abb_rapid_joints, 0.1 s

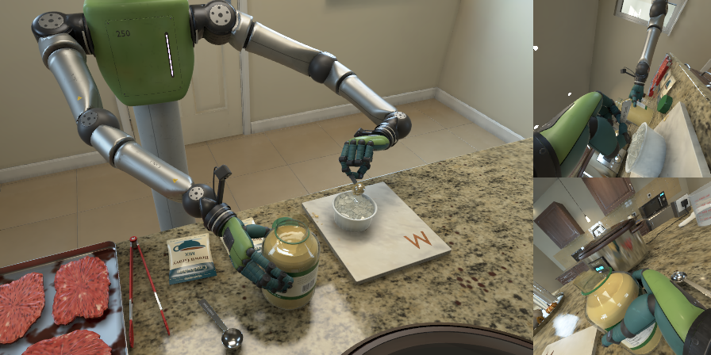R joints 67 -11 -73 30 -9 -9 146, 788 199 98, 34 88 -32, 94 -34 6, 96, tips 16 -15 122, 20 110 122, 2 104 126, -13 104 122, -28 95 107. L joints 39 61 -38 60 157 -70 -123, 604 421 109, 62 -51 -59, -1 75 -66, 0, tips 19 -38 107, 19 -51 107, 7 -45 63, -10 -43 56, -22 -42 51. Camera 1279 10 693, -76 23 -61, 29 96 0
T_ROB_R: MoveAbsJ [66.7,-11.3,-72.9,29.7,-8.6,-9.5,146.1], vmax, fine, tool0;
T_ROB_R: g_MoveTo 96.0;
T_ROB_R: Set_thumb [16.1,-14.7,122.0];
T_ROB_R: Set_index [19.8,110.5,122.0];
T_ROB_R: Set_middle [1.9,103.7,125.5];
T_ROB_R: Set_ring [-12.9,104.1,121.7];
T_ROB_R: Set_little [-28.2,94.6,106.8];
T_ROB_L: MoveAbsJ [39.1,61.5,-37.8,60.2,156.6,-69.7,-123.0], vmax, fine, tool0;
T_ROB_L: g_MoveTo 0.0;
T_ROB_L: Set_thumb [18.8,-38.4,106.9];
T_ROB_L: Set_index [19.3,-50.8,107.2];
T_ROB_L: Set_middle [6.8,-45.0,62.8];
T_ROB_L: Set_ring [-9.8,-43.2,56.2];
T_ROB_L: Set_little [-22.0,-41.8,51.0];

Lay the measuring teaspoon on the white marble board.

T_ROB_R: MoveAbsJ [66.9,-11.1,-73.5,30.1,-8.0,-9.8,146.0], vmax, fine, tool0;
T_ROB_R: g_MoveTo 91.8;
T_ROB_R: Set_thumb [15.5,22.6,125.4];
T_ROB_R: Set_index [20.3,82.0,128.7];
T_ROB_R: Set_middle [4.2,77.4,124.2];
T_ROB_R: Set_ring [-12.3,99.5,122.7];
T_ROB_R: Set_little [-28.0,91.2,108.0];
T_ROB_L: MoveAbsJ [36.6,59.8,-33.5,59.5,156.3,-70.4,-119.9], vmax, fine, tool0;
T_ROB_L: Set_thumb [19.9,-46.9,103.1];
T_ROB_L: Set_index [21.5,-42.3,100.7];
T_ROB_L: Set_middle [6.7,-45.1,63.0];
T_ROB_L: Set_ring [-10.1,-43.6,55.5];
T_ROB_L: Set_little [-21.7,-41.8,51.2];
